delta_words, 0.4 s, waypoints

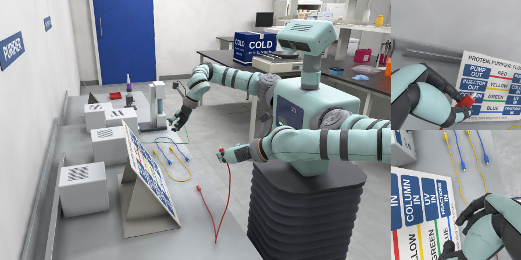R -95 470 1122, -66 53 -53, 17 79 59, 16, tips 14 19 91, 14 59 91, 5 36 62. L 85 410 792, -26 46 85, 90 -20 39, 2, tips 14 -29 104, 13 -50 105, 6 -38 54. Base. Camera 1582, 0 39 92, 100 -1 0

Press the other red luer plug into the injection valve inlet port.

R right 0 open 1t500500500i500500500m500500500 L left 17 up 1 away 44 cw 2 close 2t500493498i501507498m500500500 B503528526
